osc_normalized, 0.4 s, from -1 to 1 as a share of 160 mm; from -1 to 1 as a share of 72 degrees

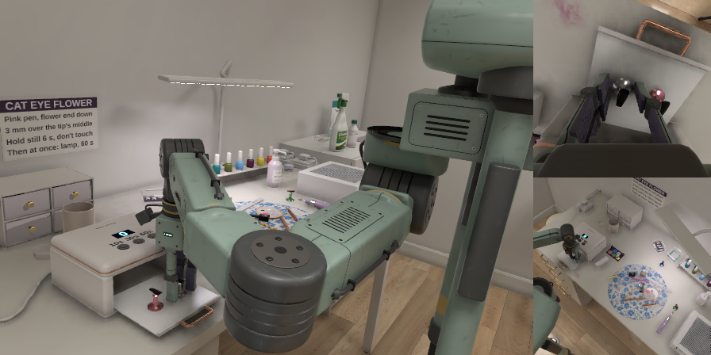R 570 128 30, -1 0 -100, -14 99 0, 36. Base. Camera 156 708 458, 39 -88 -28, -90 -42 9

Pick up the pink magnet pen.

[-0.001, -0.001, 0.328, 0.000, 0.000, 0.000, 0.39, 0.000, 0.000, 0.000]
